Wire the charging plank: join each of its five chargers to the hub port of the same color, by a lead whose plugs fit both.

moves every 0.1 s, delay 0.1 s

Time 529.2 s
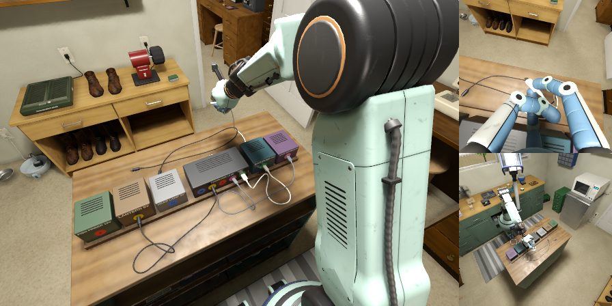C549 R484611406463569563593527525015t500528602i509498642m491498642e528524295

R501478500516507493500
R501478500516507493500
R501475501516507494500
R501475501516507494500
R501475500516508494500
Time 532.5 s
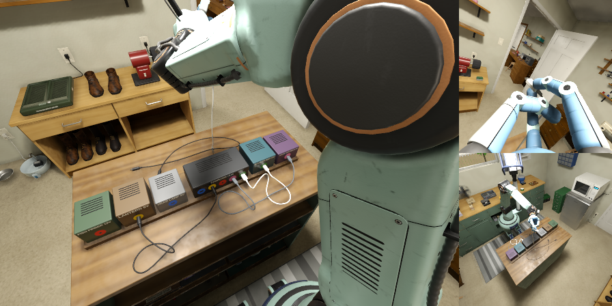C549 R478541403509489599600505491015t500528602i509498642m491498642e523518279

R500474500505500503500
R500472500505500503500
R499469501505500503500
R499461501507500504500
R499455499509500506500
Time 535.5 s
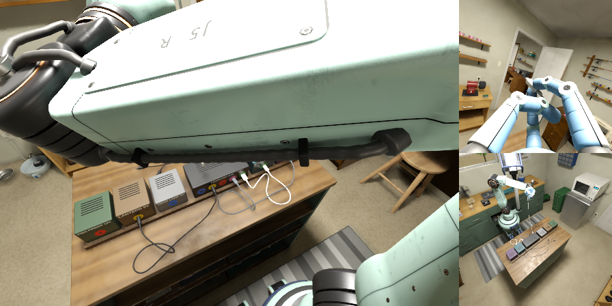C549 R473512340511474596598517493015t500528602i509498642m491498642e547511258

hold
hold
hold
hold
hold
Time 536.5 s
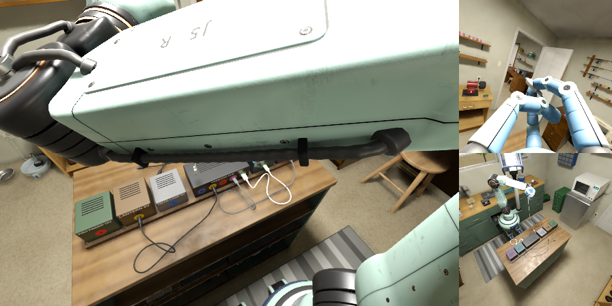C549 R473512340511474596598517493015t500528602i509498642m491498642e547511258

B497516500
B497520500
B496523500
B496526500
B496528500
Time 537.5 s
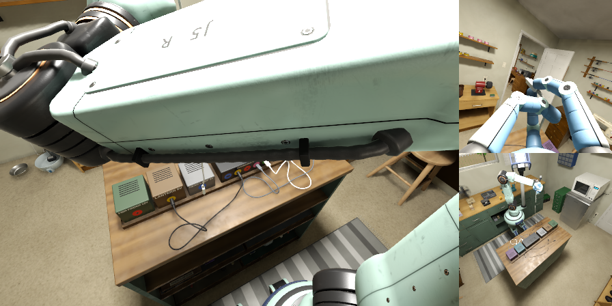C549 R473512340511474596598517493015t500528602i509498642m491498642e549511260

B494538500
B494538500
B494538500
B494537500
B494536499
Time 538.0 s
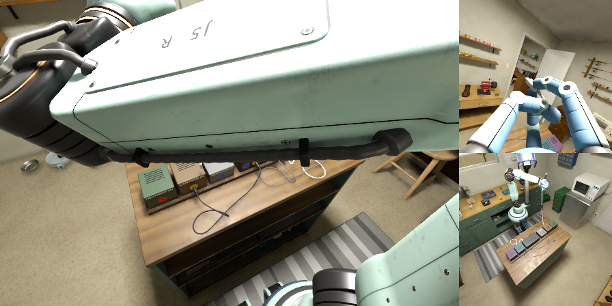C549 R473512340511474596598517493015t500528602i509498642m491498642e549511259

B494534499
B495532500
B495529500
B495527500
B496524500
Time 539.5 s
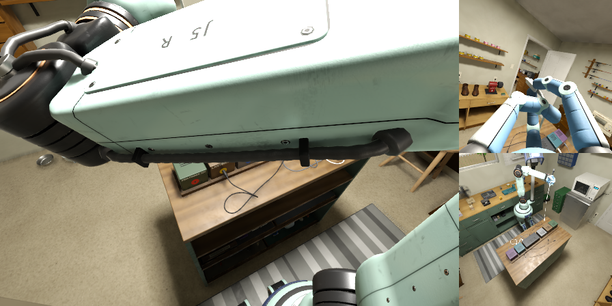C549 R473512340511474596598517493015t500528602i509498642m491498642e547511258

hold
hold
hold
hold
hold
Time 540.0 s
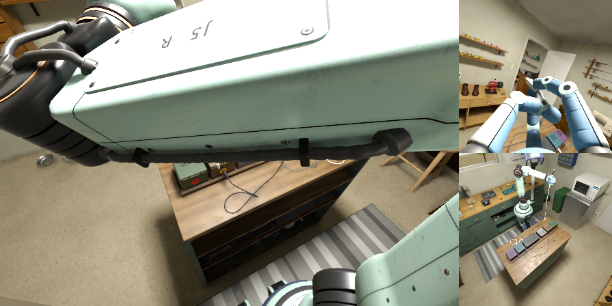C549 R473512340511474596598517493015t500528602i509498642m491498642e547511258

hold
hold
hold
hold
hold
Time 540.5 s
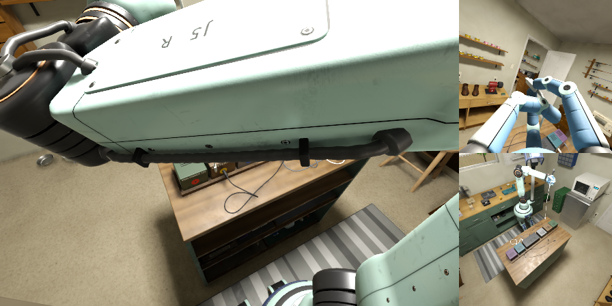C549 R473512340511474596598517493015t500528602i509498642m491498642e547511258

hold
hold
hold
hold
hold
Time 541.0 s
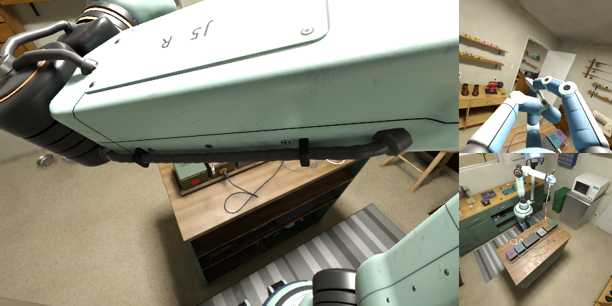C549 R473512340511474596598517493015t500528602i509498642m491498642e547511258

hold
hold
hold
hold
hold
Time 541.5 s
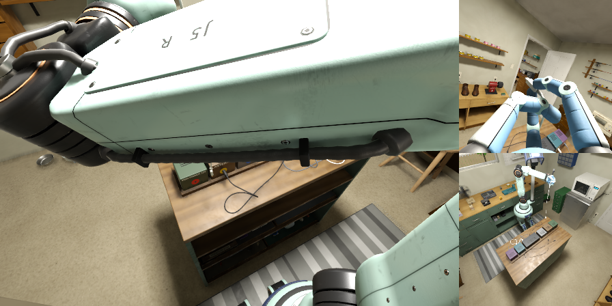C549 R473512340511474596598517493015t500528602i509498642m491498642e547511258

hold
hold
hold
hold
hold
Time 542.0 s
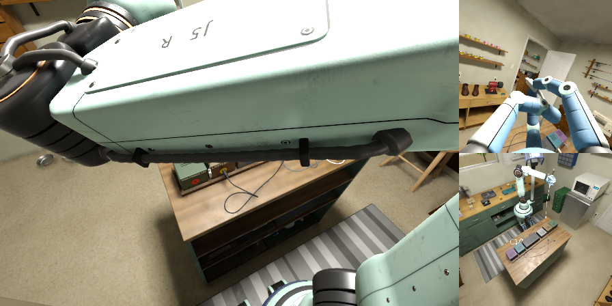C549 R473512340511474596598517493015t500528602i509498642m491498642e547511258

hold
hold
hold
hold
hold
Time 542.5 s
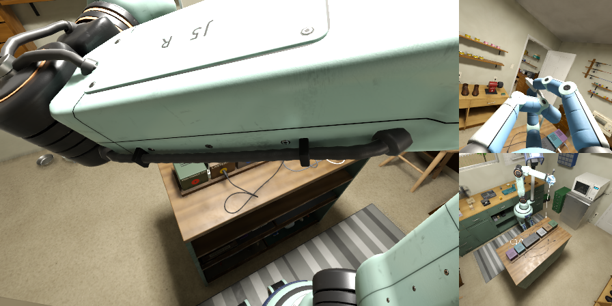C549 R473512340511474596598517493015t500528602i509498642m491498642e547511258

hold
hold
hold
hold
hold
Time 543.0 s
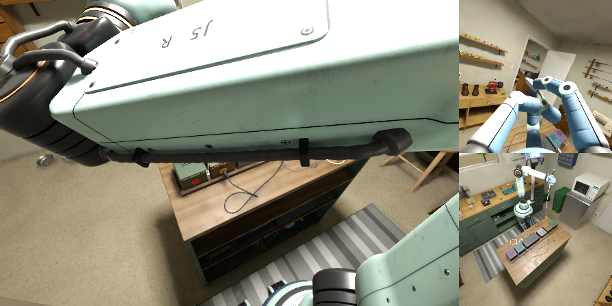C549 R473512340511474596598517493015t500528602i509498642m491498642e547511258

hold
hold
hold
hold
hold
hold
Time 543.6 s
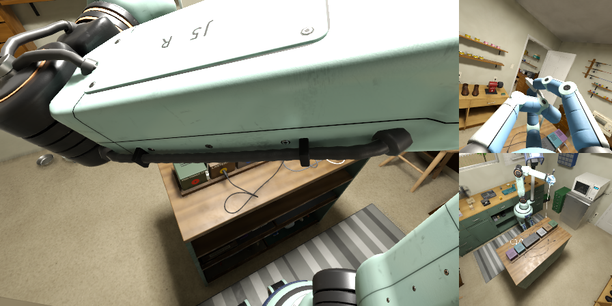C549 R473512340511474596598517493015t500528602i509498642m491498642e547511258

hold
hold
R497512498
R494524496
R493528495
R493527496
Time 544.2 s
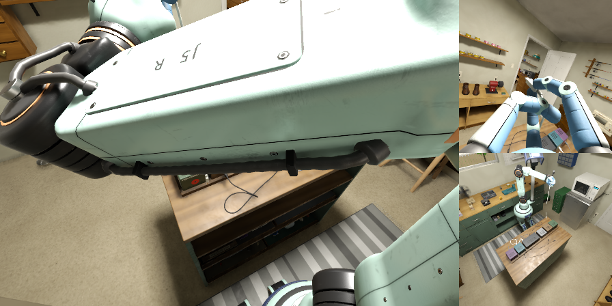C549 R472515339511474596598517493015t500528602i509498642m491498642e545511259

R493526497
R494524497
R493522496
R493522496
R495523498
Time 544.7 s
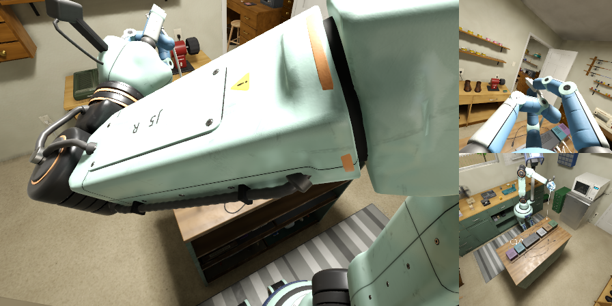C549 R468531337511474596598517493015t500528602i509498642m491498642e537511261

R499522500
R500518500
R500515500
R500512500
R501510500
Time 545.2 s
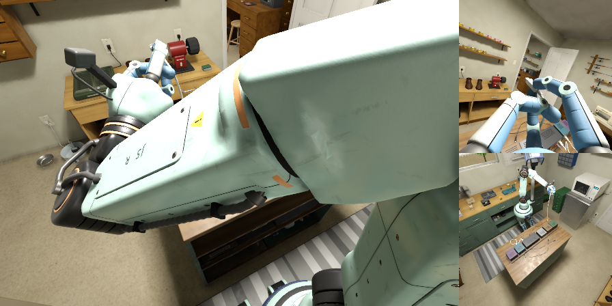C549 R466542336511474596598517493015t500528602i509498642m491498642e531512262

R501510500
R502510501
R504510502
R506510503
R508511504
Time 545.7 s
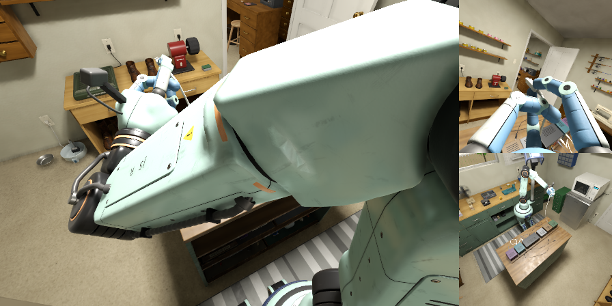C549 R467547336511474596598517493015t500528602i509498642m491498642e529513263

R509513506
R511515507499501500500
R514518508498501499500
R515521509497502499500
R517525510496503498500
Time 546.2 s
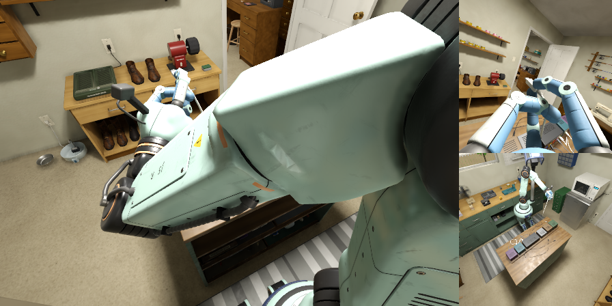C549 R473555340512475596598516492015t500528602i509498642m491498642e528513264

R518529511495503497500
R519533512494504497500
R519536513494504497500
R518537513494504497500
R518538513493505496500
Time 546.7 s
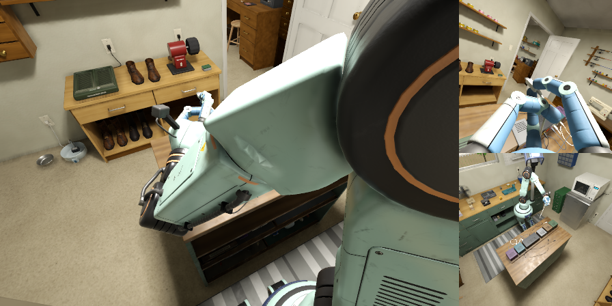C549 R483572346516482597598510485015t500528602i509498642m491498642e522515268

R519540513493505496500
R519542513493505496500
R519544513492505496500
R518544512492505496500
R517542511493505496500
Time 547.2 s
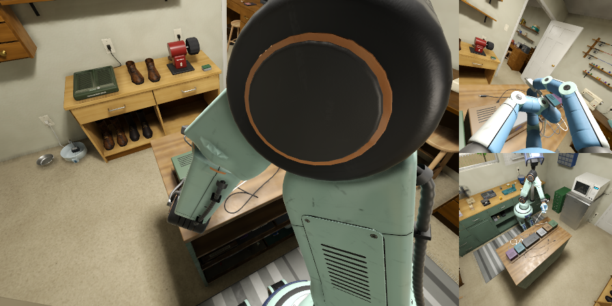C549 R493595354524493597597500476015t500528602i509498642m491498642e511521278

R511525507495503498500
R504508502
hold
R500500500500500500500
hold
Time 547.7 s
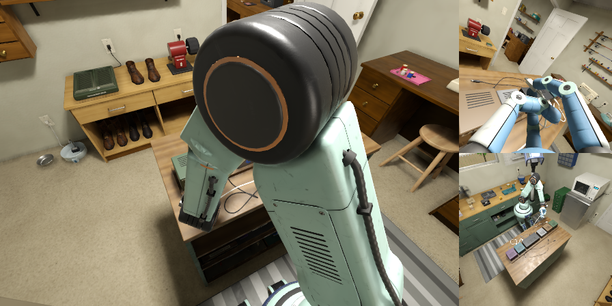C549 R498607357528499596596495472015t500528602i509498642m491498642e505526284

R499500500
hold
R507511499
R518528500
R524539500
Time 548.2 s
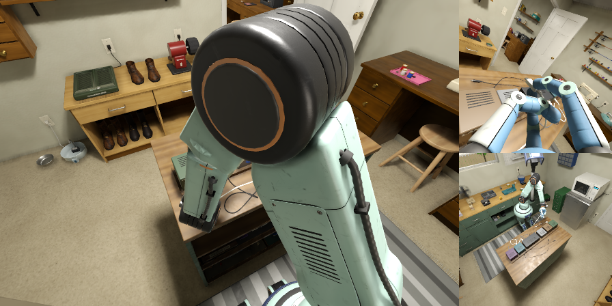C549 R499609357528499596596495472015t500528602i509498642m491498642e504527285

R525542499
R525542498
R526542498
R525542499
R524543500
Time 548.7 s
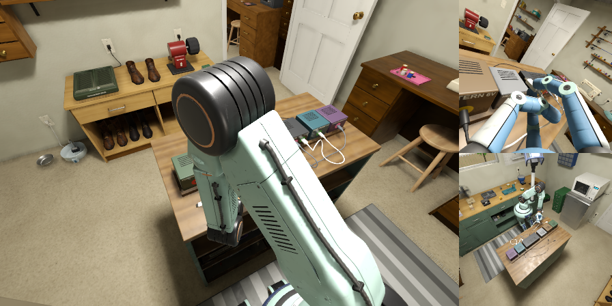C549 R513631357528498596596495472015t500528602i509498642m491498642e493546303

R519544504
R512545509
R505533508
R502514504
hold
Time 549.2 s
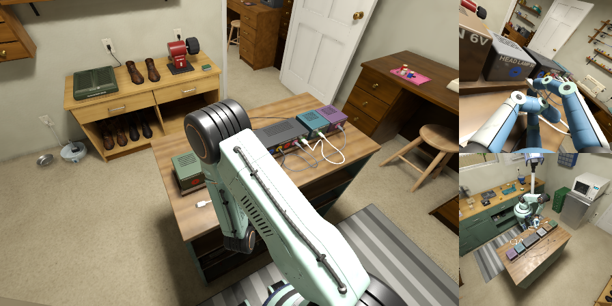C549 R521653359528498596596495472015t500528602i509498642m491498642e490572319

hold
hold
hold
hold
hold
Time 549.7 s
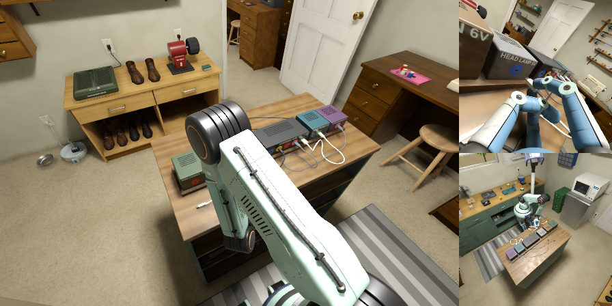C549 R521654360528499596596495472015t500528602i509498642m491498642e490572319

R499500500
R498501502
R497501503500500501500
R497500504
R496500504500501501500
R496500504
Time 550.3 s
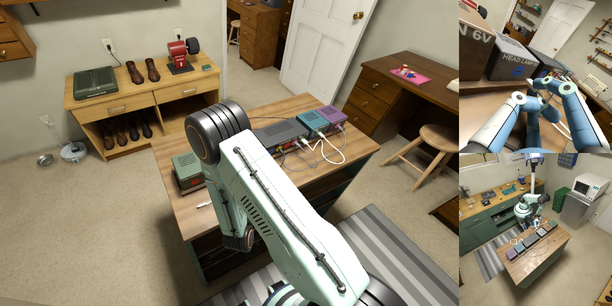C549 R520654361528499596596496472015t500528602i509498642m491498642e490572319

R496500504
R497501504500500501500
R497501504
R497500504500500501500
R497500504500501501500
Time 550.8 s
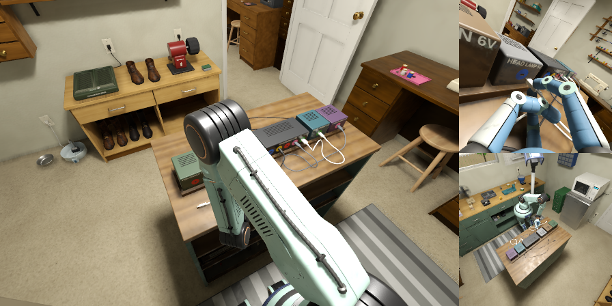C549 R518654363529499596596497471015t500528602i509498642m491498642e490571319

R497501503
R497501503
R498501504
R498501505
R500502504
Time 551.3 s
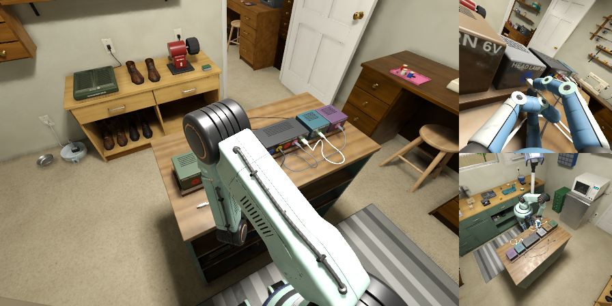C549 R517655365530500595595498470015t500528602i509498642m491498642e490570318

R501502503
R501502503
R501501503
R501501502
R500500500
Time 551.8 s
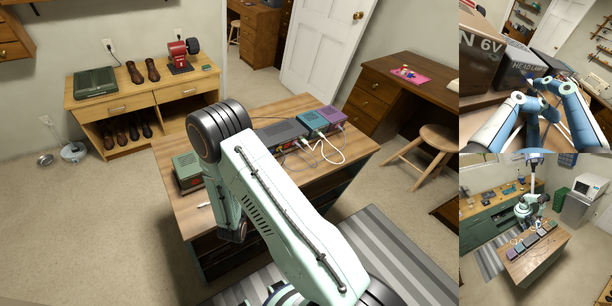C549 R517656367530500595595498470015t500528602i509498642m491498642e491571319

hold
hold
hold
hold
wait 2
R500499501
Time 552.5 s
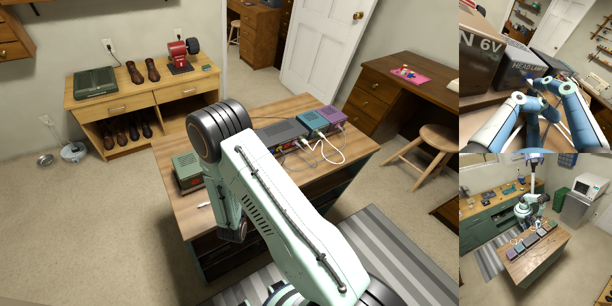C549 R517656367530500595595498470015t500528602i509498642m491498642e491571319

R500499501499500501500
hold
R499499501
R499500501
R500501501
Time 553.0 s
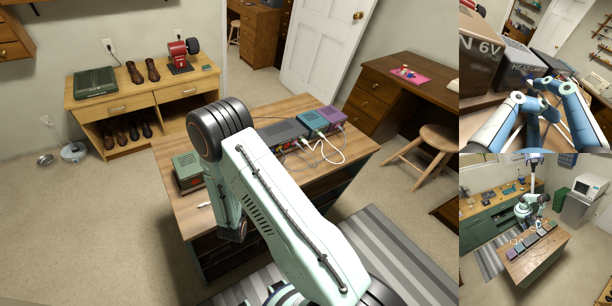C549 R517655367530501595595498470015t500528602i509498642m491499642e491570319

R501501502
hold
R501500502
R500499501
R497499501
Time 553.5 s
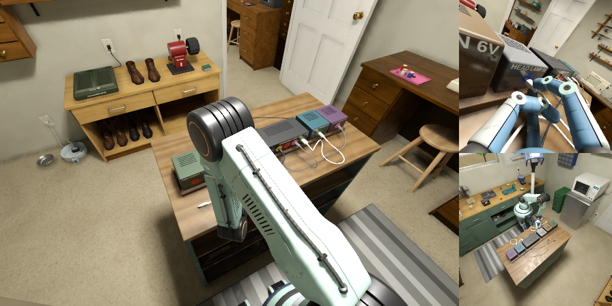C549 R517655367530501595595498470015t500528602i509498642m491499642e491570319

R496500500
R496501500
R498501502
R501501504
R503502505
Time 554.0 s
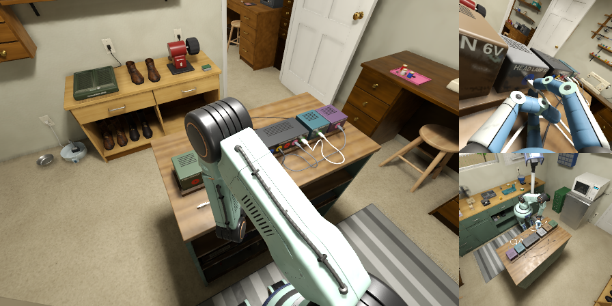C549 R516655367530501595595498470015t500528602i509499642m491500642e491570319

hold
R499501504
R496500502
R494500501
R497500502
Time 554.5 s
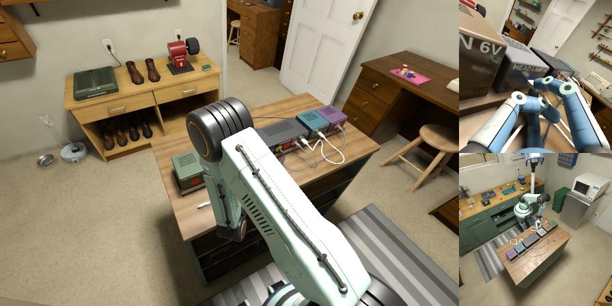C549 R516656368530501595595498470015t500528602i509499642m491501642e491570319

R500500503
hold
hold
hold
R497501503
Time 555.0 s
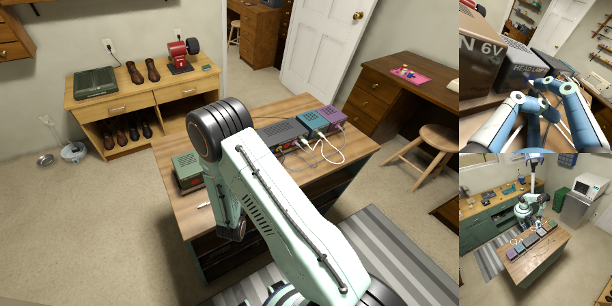C549 R516655368530501595595498470015t500528602i509499642m491501642e491570319

R496501504
R499501505
R502501506
hold
R500501505
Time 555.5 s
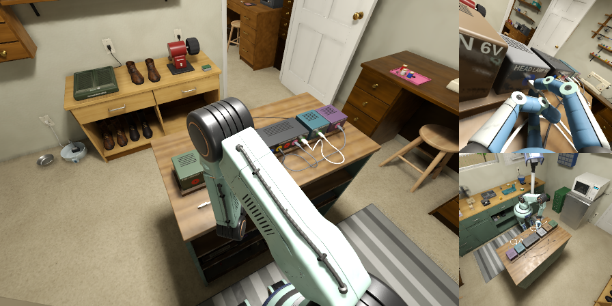C549 R516656369530501595595498470015t500528602i509500642m491501642e491570320

R497501504
R494501503
hold
hold
R501500506
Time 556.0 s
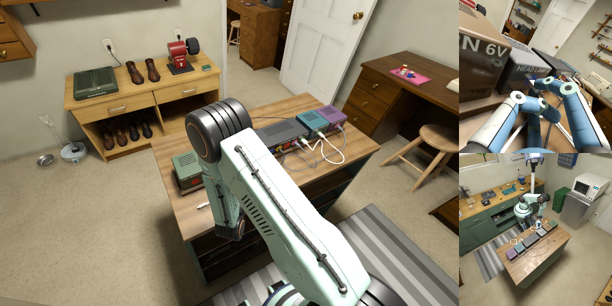C549 R515656368530501595595498470015t500528602i509501642m491501642e491570319

R503500507
hold
hold
R496500503
R495501503
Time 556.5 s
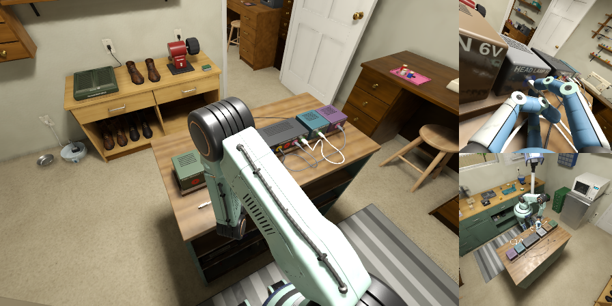C549 R516656369530501595595498470015t500528602i509500642m491501642e492570320

hold
R499500504
R500500503
R500500501
R500500501
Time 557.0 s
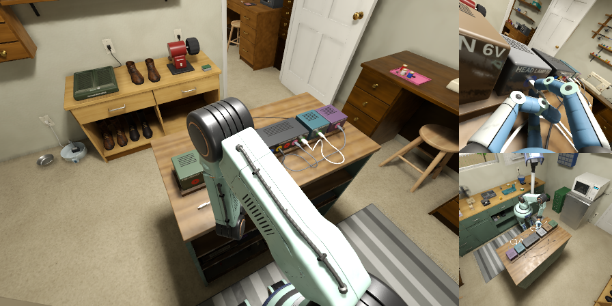C549 R516656369530501595595498470015t500528602i509501642m491501642e491570320

hold
hold
R501500499
R502500497
hold
hold
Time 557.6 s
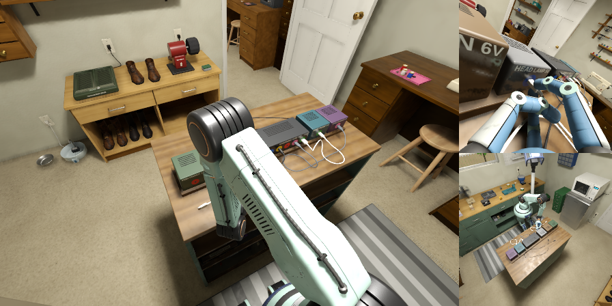C549 R516656368530501595595499470015t500528602i509500642m491500642e491570319

hold
Rt500500501i509505500m491505500
R500500498i509505499m491505499
Ri509505499m492506499
Ri509507502m492507502
Rt500500499i502504504m495507505
